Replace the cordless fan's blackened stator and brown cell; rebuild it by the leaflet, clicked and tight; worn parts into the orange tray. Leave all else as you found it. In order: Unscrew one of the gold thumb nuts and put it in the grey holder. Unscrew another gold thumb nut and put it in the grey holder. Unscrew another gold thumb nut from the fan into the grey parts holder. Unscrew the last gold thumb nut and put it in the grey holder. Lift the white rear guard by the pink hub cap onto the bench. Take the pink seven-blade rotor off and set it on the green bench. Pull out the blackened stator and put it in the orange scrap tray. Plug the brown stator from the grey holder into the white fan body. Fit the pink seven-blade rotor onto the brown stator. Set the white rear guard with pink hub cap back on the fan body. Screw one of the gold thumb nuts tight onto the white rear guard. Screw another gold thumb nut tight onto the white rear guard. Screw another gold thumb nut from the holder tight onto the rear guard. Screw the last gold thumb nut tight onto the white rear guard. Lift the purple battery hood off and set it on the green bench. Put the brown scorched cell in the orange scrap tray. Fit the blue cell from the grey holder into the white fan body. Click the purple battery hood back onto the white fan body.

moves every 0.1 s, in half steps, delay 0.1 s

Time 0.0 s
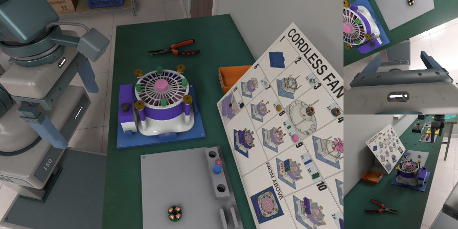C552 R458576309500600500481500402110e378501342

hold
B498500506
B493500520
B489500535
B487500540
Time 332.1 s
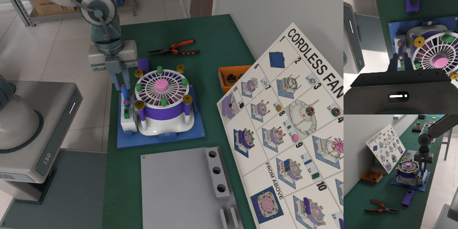C552 R461611362500600500599500513016e390503345

R499540502
R502546501
R500540500
R500532500
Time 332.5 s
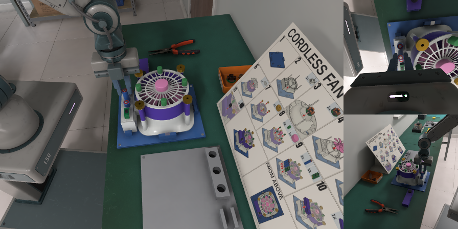C552 R461617362500600500599500513016e395504344

R500524500
hold
hold
R500504500500500500510
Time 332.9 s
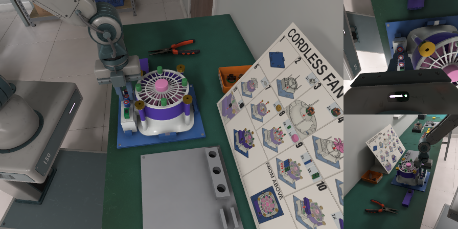C552 R461622362500600500599500513016e398504343

hold
hold
hold
R500492500
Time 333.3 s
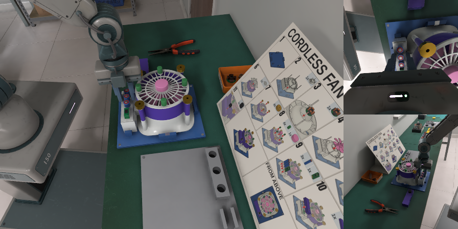C552 R461623362500600500599500513026e399505343

R500462500
R499428502
R500406513
R503406529500500500519
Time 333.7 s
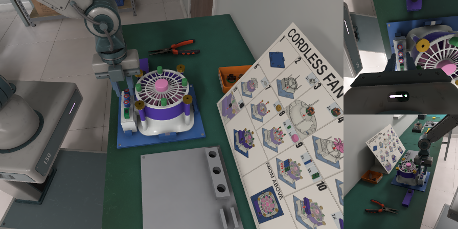C552 R461615362500600500599500513026e393503345

R507438564
R511478597
R513510613
R512528612
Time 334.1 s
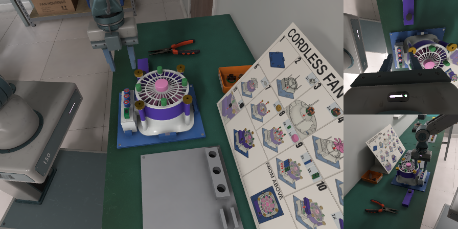C552 R463602374501600500599500513045e389502347

R510546605
R510560599
R511568595e592534522
R511568591500500500500e589538531
